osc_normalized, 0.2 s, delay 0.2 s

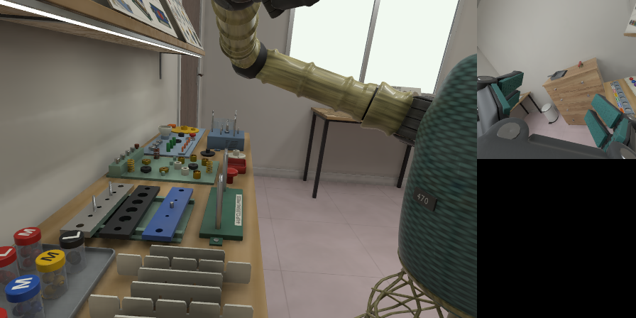R 518 245 431, -36 93 -4, 67 24 -70, 112. Base. Camera 616 493 315, -8 -95 -30, -100 6 7

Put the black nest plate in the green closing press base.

[0.018, -0.216, -0.255, -0.238, -0.170, 0.085, -1.00, 0.000, 0.000, 0.000]
